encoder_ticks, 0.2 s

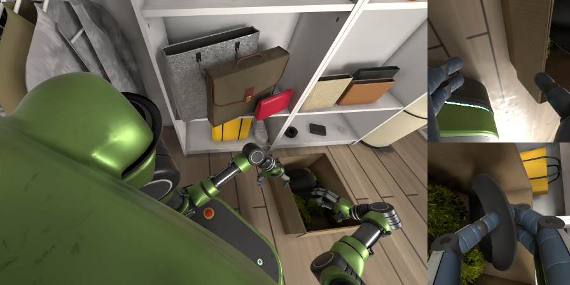R joints 19 23 64 27 -101 -98, 569 -206 230, 5 93 -36, 19 34 92, 0, tips 0 -7 144, 12 8 146, -12 7 146. L joints -17 -4 117 43 -73 142, 443 -15 295, 1 -33 -94, 48 -83 30, 85, tips 0 52 145, 12 -50 147, -12 -50 147. Torso joints 24. Camera 85 45 1016, 41 36 -84, 65 -76 0
2264,2306,2774,2352,903,931,0,0,-7,144,12,8,146,-12,7,146,1849,2001,3375,2541,1218,3661,85,0,52,145,12,-50,147,-12,-50,147,24

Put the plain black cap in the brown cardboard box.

2260,2322,2700,2349,958,907,0,0,10,135,12,-14,134,-12,-11,136,1849,2001,3375,2541,1218,3661,85,0,52,145,12,-50,147,-12,-50,147,24
